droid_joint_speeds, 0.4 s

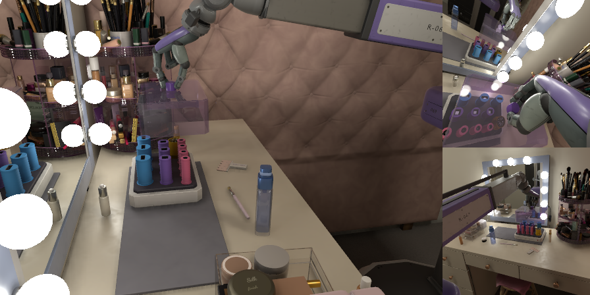R joints 4 99 190 -17 -66 28, 815 -86 257, 0 0 -100, 87 -50 0, 17, tips 15 31 121, 23 63 122, 6 63 122, -8 28 64, -17 31 56. Torso joints 612. Camera 816 745 447, -13 -91 -40, -99 14 0

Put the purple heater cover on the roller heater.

[-0.07, -0.14, 0.034, -0.06, 0.12, 0.12, 0.98, 0.000, 0.000, 0.000, 0.000, 0.000, 0.000, 0.000, 0.000, 0.000, 0.000, 0.000, 0.000, 0.000, 0.000, 0.000, 0.000]
